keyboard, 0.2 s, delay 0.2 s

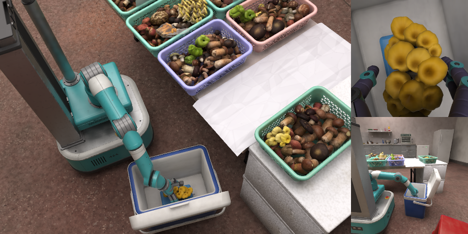R -126 1674 583, 44 90 1, 5 -1 -100, 84, tips 0 -51 122, 10 48 123, -10 48 124. Camera 1773, -7 85 52, 100 8 0

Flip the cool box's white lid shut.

> r6 z4
